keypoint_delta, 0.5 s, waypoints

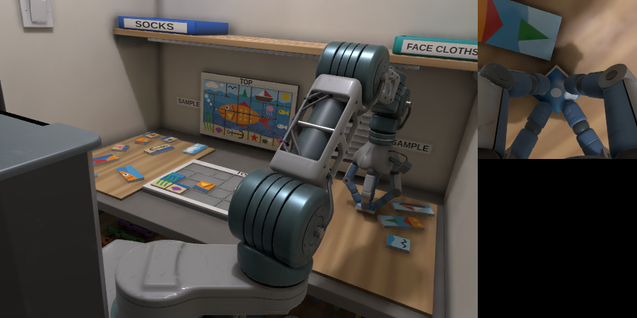R 359 416 801, 0 100 0, -87 0 50, 28, tips 0 -25 155, 24 0 155, 0 22 155, -23 0 155. Base. Camera 455, 2 37 93, 100 -6 0

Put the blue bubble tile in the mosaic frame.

R430480520482500501518500499t500509496i482500491m500483492r517500491 B500500500
